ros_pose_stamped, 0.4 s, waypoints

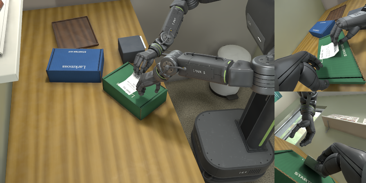R 620 90 111, 46 59 -66, 52 42 74, 0, tips 13 34 104, 17 43 105, 4 42 104, -10 43 102, -23 40 92. L 595 203 130, -13 -3 -99, -92 37 11, 36, tips 13 -15 104, 17 -64 106, 4 -64 105, -10 -64 103, -23 -66 92. Base. Camera 733 954 958, -8 -67 -74, -99 10 1
right_pose: {position: {x: 0.6198, y: 0.0899, z: 0.1108}, orientation: {x: 0.363, y: 0.835, z: 0.401, w: 0.102}}
right_gripper: {position: 0.0000}
right_thumb: {thumb_x: 0.0130, thumb_y: 0.0336, thumb_z: 0.1036}
right_index: {index_x: 0.0174, index_y: 0.0429, index_z: 0.1048}
right_middle: {middle_x: 0.0036, middle_y: 0.0424, middle_z: 0.1039}
right_ring: {ring_x: -0.0101, ring_y: 0.0429, ring_z: 0.1016}
right_little: {little_x: -0.0228, little_y: 0.0402, little_z: 0.0922}
left_pose: {position: {x: 0.5952, y: 0.2027, z: 0.1302}, orientation: {x: 0.562, y: -0.825, z: -0.025, w: 0.059}}
left_gripper: {position: 0.0361}
left_thumb: {thumb_x: 0.0128, thumb_y: -0.0151, thumb_z: 0.1042}
left_index: {index_x: 0.0174, index_y: -0.0637, index_z: 0.1057}
left_middle: {middle_x: 0.0035, middle_y: -0.0639, middle_z: 0.1054}
left_ring: {ring_x: -0.0105, ring_y: -0.0644, ring_z: 0.1026}
left_little: {little_x: -0.0230, little_y: -0.0657, little_z: 0.0916}
base: {forward: 0.0000, left: 0.0000, turn_left: 0.000}

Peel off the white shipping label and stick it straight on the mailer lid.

right_pose: {position: {x: 0.6194, y: 0.0860, z: 0.1008}, orientation: {x: 0.360, y: 0.836, z: 0.402, w: 0.099}}
right_thumb: {thumb_x: 0.0131, thumb_y: 0.0409, thumb_z: 0.1010}
right_index: {index_x: 0.0170, index_y: 0.0372, index_z: 0.1024}
right_middle: {middle_x: 0.0038, middle_y: 0.0388, middle_z: 0.1020}
right_ring: {ring_x: -0.0106, ring_y: 0.0434, ring_z: 0.1022}
right_little: {little_x: -0.0227, little_y: 0.0401, little_z: 0.0922}
left_pose: {position: {x: 0.5956, y: 0.2034, z: 0.1293}, orientation: {x: 0.562, y: -0.825, z: -0.025, w: 0.059}}
left_thumb: {thumb_x: 0.0124, thumb_y: -0.0146, thumb_z: 0.1045}
left_index: {index_x: 0.0174, index_y: -0.0633, index_z: 0.1050}
left_middle: {middle_x: 0.0035, middle_y: -0.0643, middle_z: 0.1050}
left_ring: {ring_x: -0.0105, ring_y: -0.0642, ring_z: 0.1025}
left_little: {little_x: -0.0231, little_y: -0.0655, little_z: 0.0916}
base: {forward: 0.0001, left: 0.0000, turn_left: 0.000}
